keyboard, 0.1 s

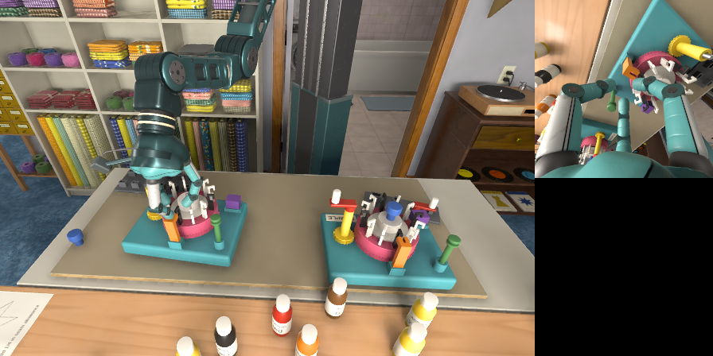R -184 381 427, 1 100 2, 13 -2 99, 29, tips 0 -22 151, 20 12 151, -20 11 151. Base. Camera 559, 0 59 80, 100 0 0

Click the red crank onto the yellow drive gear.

> d21 r6 s5 q2 z6
